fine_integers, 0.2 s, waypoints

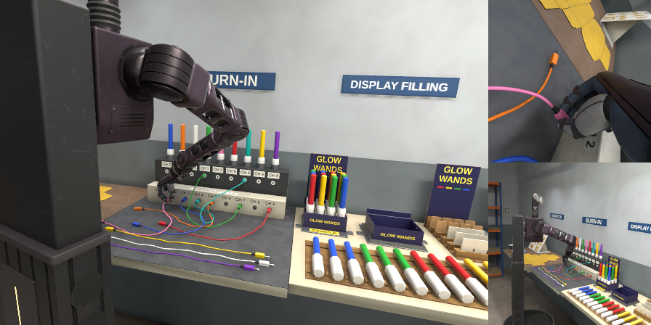R 411 151 42, 23 6 -97, -28 96 -1, 7, tips 12 29 105, 20 49 105, 6 49 105, -8 36 47, -18 35 43. Base. Camera -379 -569 421, 88 43 -20, 45 -89 5
41070,15051,4184,-4085,28717,416,730,1223,2873,10483,1952,4872,10535,592,4854,10538,-830,3640,4721,-1813,3496,4306,0,0,0

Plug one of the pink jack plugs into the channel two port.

41300,15059,4172,-4167,28804,391,0,1414,4434,9938,1921,4238,10322,506,4084,10170,-842,3619,4693,-1763,3409,4363,18,9,2
